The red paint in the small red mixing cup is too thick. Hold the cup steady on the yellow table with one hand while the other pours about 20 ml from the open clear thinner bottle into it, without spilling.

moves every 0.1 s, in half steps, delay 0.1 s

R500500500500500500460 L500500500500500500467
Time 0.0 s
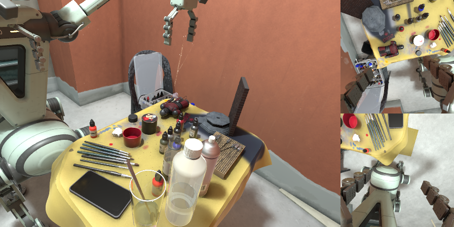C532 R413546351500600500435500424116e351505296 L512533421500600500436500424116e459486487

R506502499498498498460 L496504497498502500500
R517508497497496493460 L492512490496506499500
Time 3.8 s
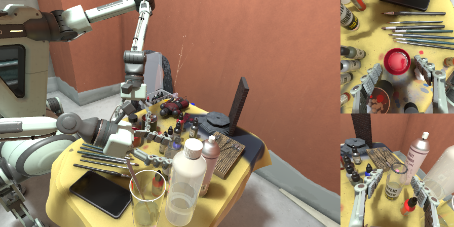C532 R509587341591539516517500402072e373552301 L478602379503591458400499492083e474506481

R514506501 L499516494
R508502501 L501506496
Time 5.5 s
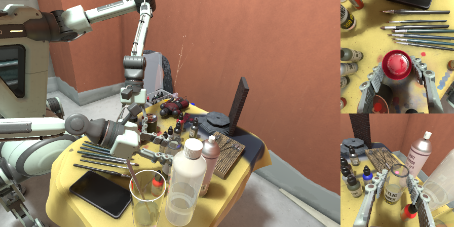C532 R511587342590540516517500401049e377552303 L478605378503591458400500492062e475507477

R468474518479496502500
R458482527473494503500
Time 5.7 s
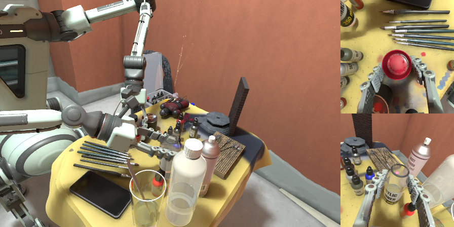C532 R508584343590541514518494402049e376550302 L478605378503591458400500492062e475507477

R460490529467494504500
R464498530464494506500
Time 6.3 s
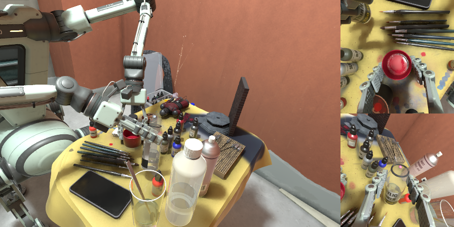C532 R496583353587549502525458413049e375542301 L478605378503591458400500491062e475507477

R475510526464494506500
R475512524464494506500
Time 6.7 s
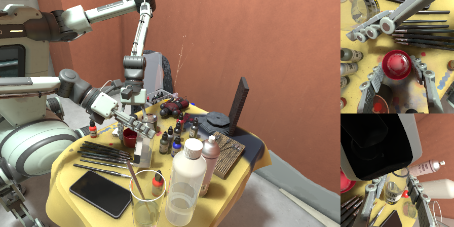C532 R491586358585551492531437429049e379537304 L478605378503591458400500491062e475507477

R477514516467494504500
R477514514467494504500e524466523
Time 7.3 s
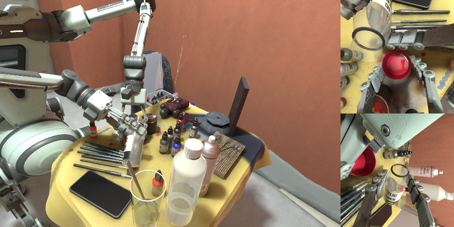C532 R483590362584550479538418458049e386526311 L478605378503591458400500491062e475507477

R481514503475496503500e522462533
R481514503475498503500e522466533
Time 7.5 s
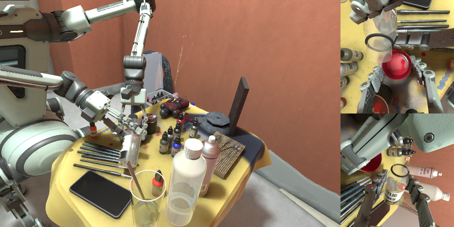C532 R481592362584549475540415467049e388524313 L478605378503591458400500491062e475507477

R484512499479498504500
R490508500487498504500
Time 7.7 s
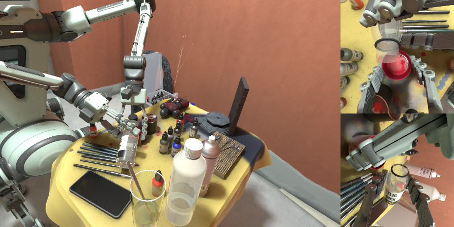C532 R479593362584547473541413473049e391520317 L478605378503591458400500491062e475507477

R494504501494498501500
hold
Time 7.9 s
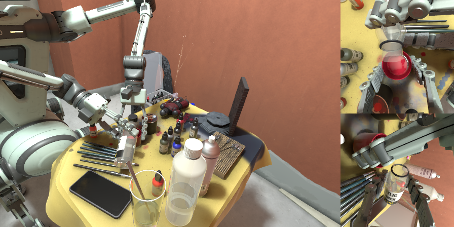C532 R478594362583547471542412478049e392519318 L478605378503591458400500491062e475507477

hold
hold
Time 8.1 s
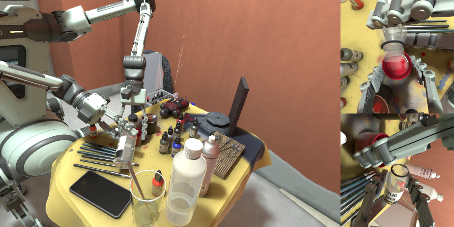C532 R477594362584546471542412480049e392519318 L478605378503591458400500492062e475507477

hold
hold
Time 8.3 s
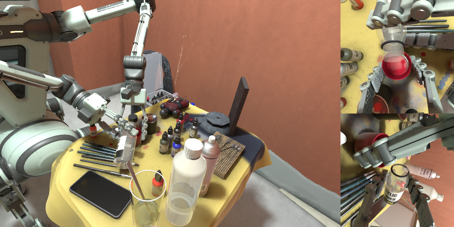C532 R477594362584547471542412479049e392519318 L478605378503591458400500491062e475507477

hold
hold
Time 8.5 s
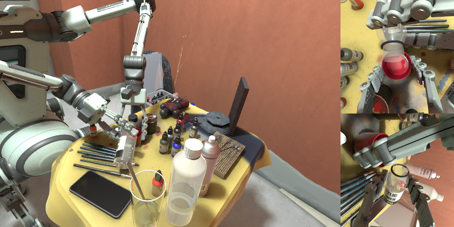C532 R477594362584547471542412479049e392519318 L478605378503591458400500491062e475507477

hold
hold
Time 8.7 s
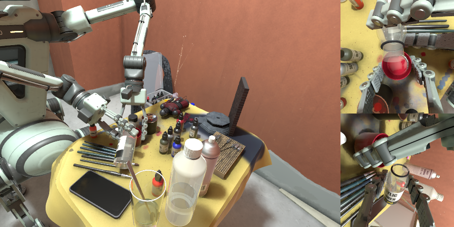C532 R477594362584547471542412479049e392519318 L478605378503591458400500491062e475507477

hold
hold
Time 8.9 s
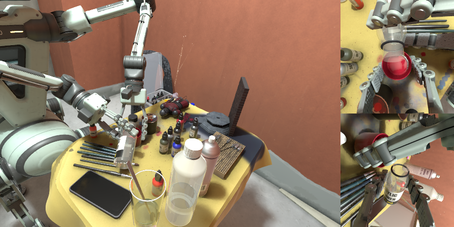C532 R477594362584547471542412479049e392519318 L478605378503591458400500491062e475507477

R500500500496500501500
R500500500494500501500
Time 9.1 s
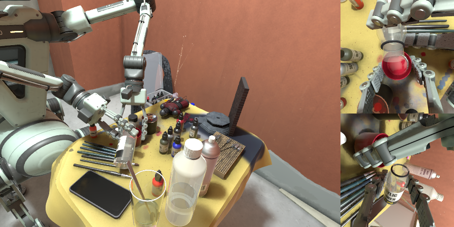C532 R477594362583547470542412480049e392519318 L478605378503591458400500491062e475507477

R500502502490500500500
R500502502486500499500
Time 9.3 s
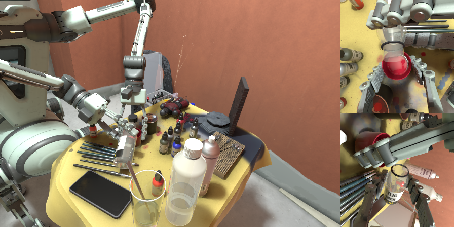C532 R478595362583546469542411482049e392519319 L478605378503591458400500491062e475507477

R500500500486500499500
R500500500486502499500
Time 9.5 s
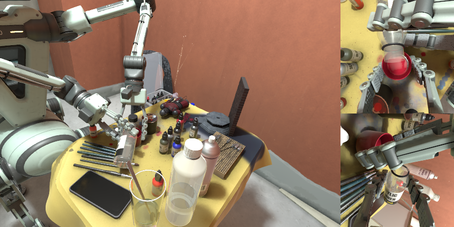C532 R477595363583544467542410487049e394519321 L478605378503591458400500491062e475507477

R500500502488500500500e514490523
R500498502490500500500e512484523
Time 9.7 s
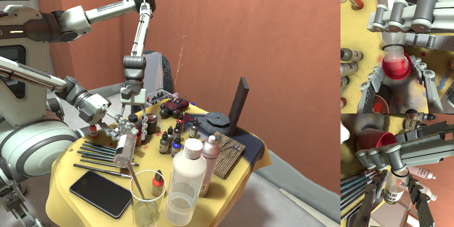C532 R477595363583542465542410491049e395518323 L478605378503591458400500491062e475507477

R500498500492500501500e510480522
R500498500492500501500e511480527
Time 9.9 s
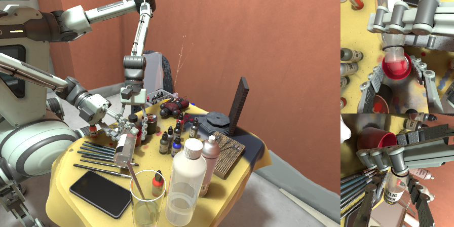C532 R477595363583541463542409495049e397517326 L478605378503591458400500492062e475507477

R500498502494500501500
hold
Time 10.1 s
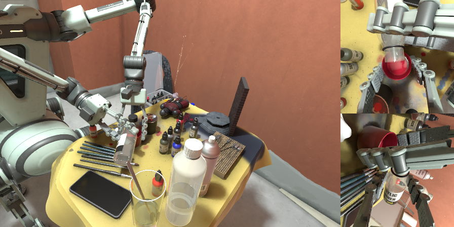C532 R477595363583540462542409498049e398514329 L478605378503591458400500492062e475507477

R500498500498500500500
hold
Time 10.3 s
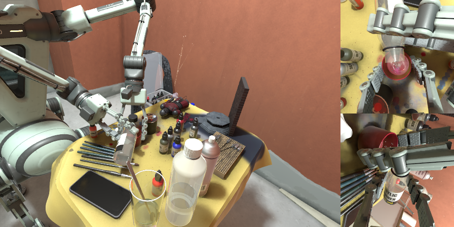C532 R477595363583540461542409498049e398514329 L478605378503591458400500491062e475507477

hold
hold
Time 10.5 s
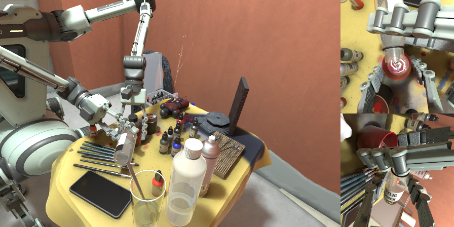C532 R477594363583539461542409499049e398514330 L478605378503591458400500491062e475507477

hold
hold
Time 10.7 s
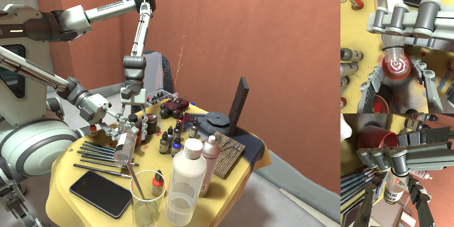C532 R477594363583539461542409499049e398514330 L478605378503591458400500491062e475507477

hold
hold
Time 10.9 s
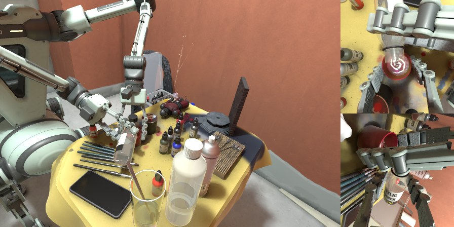C532 R477594363583539461542409499049e398514330 L478605378503591458400500491062e475507477

hold
hold
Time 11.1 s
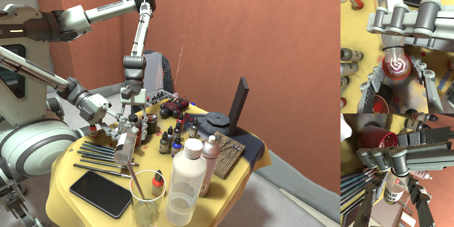C532 R477594363583539461542409499049e398514330 L478605378503591458400500491062e475507477

hold
hold
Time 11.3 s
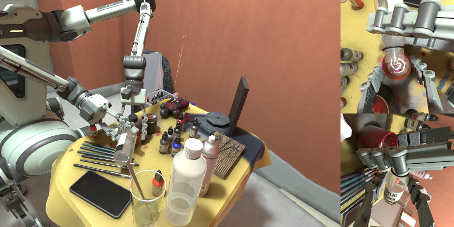C532 R477594363583539461542409499049e398514330 L478605378503591458400500491062e475507477

hold
hold
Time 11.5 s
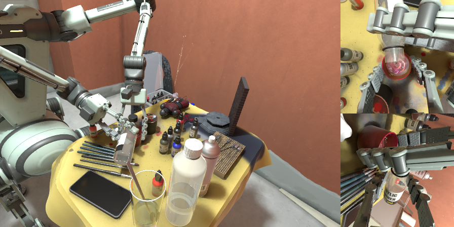C532 R477594363583539461542409499049e398514330 L478605378503591458400500491062e475507477

hold
hold
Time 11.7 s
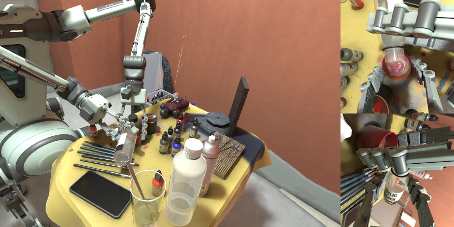C532 R477594363583539461542409499049e398514330 L478605378503591458400500491062e475507477

hold
hold
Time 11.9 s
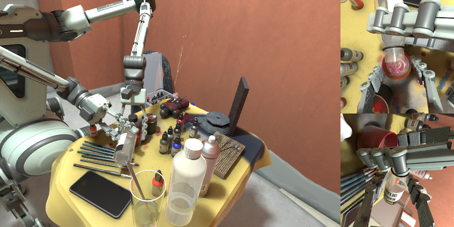C532 R477594363583539461542409499049e398514330 L478605378503591458400500491062e475507477

hold
hold
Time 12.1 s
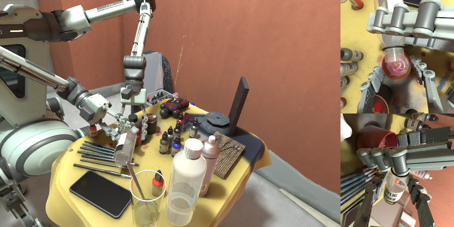C532 R477594363583539461542409499049e398514330 L478605378503591458400500491062e475507477

hold
hold
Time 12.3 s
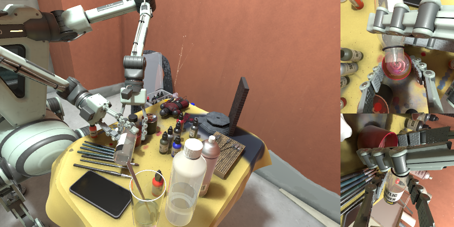C532 R477594363583539461542409499049e398514330 L478605378503591458400500491062e475507477

hold
hold
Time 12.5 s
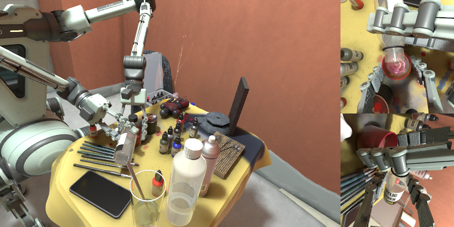C532 R477594363583539461542409499049e398514330 L478605378503591458400500491062e475507477

hold
hold
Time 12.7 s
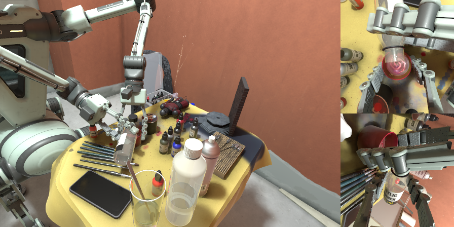C532 R477594363583539461542409499049e398514330 L478605378503591458400500491062e475507477

hold
hold
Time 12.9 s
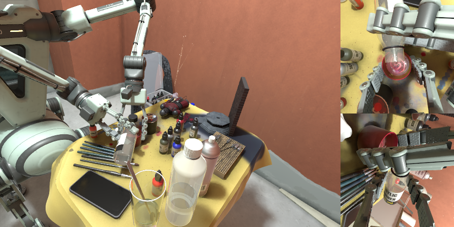C532 R477594363583539461542409499049e398514330 L478605378503591458400500491062e475507477

hold
hold
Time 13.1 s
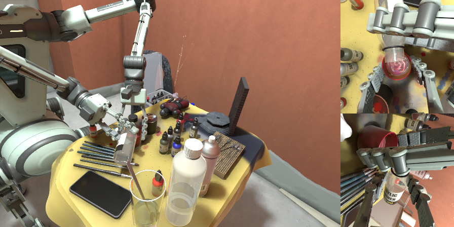C532 R477594363583539461542409499049e398514330 L478605378503591458400500491062e475507477

hold
hold
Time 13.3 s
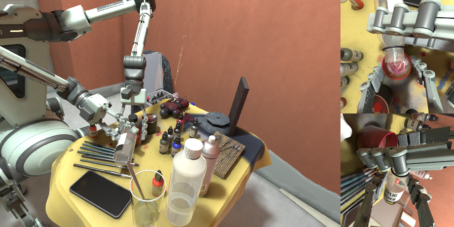C532 R477594363583539461542409499049e398514330 L478605378503591458400500491062e475507477

hold
hold
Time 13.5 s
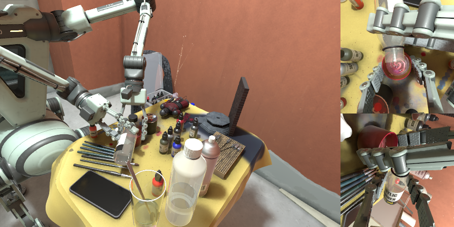C532 R477594363583539461542409499049e398514330 L478605378503591458400500491062e475507477

hold
R500500500504500501500
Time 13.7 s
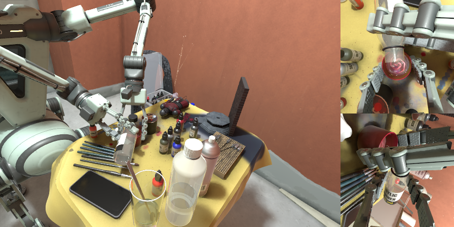C532 R477594363583539461542409499049e398514330 L478605378503591458400500491062e475507477

R500502500508500499500
R500504498514500501500
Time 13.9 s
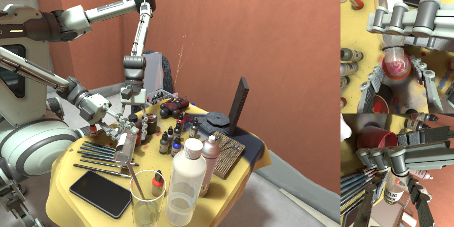C532 R478594363583540462542409497049e398514329 L478605378503591458400500491062e475507477

R500504498518500499500
R503500496523500498500
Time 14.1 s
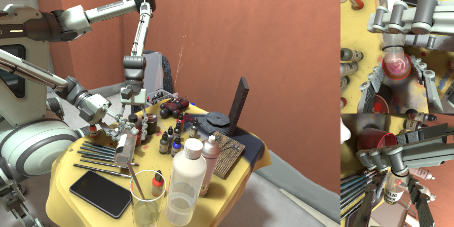C532 R478595363583543464542410491049e397514327 L478605378503591458400500491062e475507477

R506494499527502499500
R513488498529502497500
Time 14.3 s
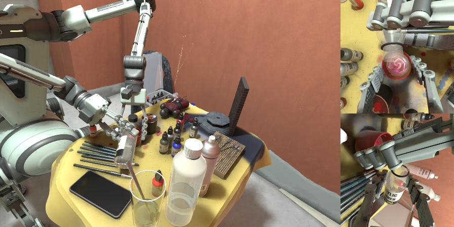C532 R478595362583545468542411482049e395515324 L478605378503591458400500491062e475507477

R519482497531504496500
R523478496533504496500
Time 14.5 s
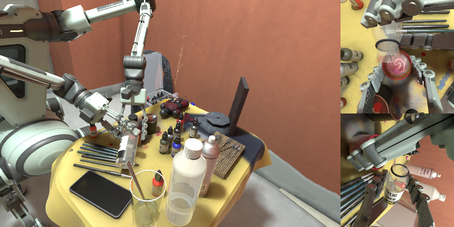C532 R480593362584548473540413472049e392515320 L478605378503591458400500491062e475507477

R525480495533504496500
R526482493534506494500
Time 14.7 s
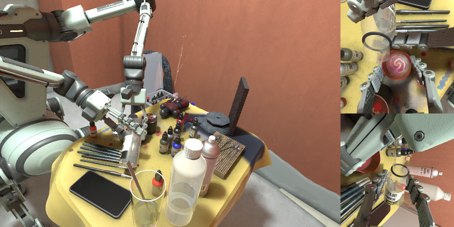C532 R482591362584550478539417460049e390516317 L478605378503591458400500491062e475507477

R526482491534506494500
R525482488534506494500
